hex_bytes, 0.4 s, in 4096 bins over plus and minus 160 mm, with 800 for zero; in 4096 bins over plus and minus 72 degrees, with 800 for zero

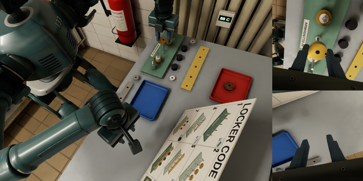R -106 529 152, 1 100 0, -66 1 -75, 38. L 42 555 577, -1 100 0, 88 1 -48, 37. Base. Camera 655, -12 86 50, 99 14 0

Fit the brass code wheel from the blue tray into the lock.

800800800800800800A6980080687D800800800FFF800800800
